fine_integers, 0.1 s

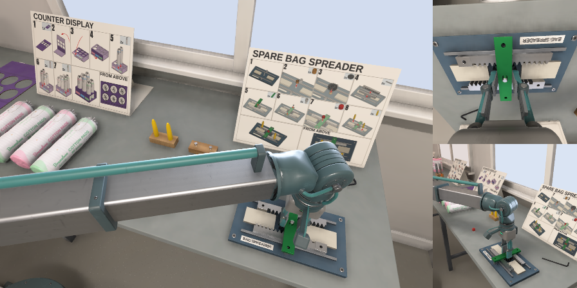R 473 -836 47, 0 0 -100, 1 100 0, 27. Base. Camera 178 -721 617, 64 18 -75, 29 -96 2
47326,-83612,4660,137,31407,0,2719,0,0,0

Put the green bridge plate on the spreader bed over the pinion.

47326,-83610,4581,139,31426,22,4219,0,-5,0
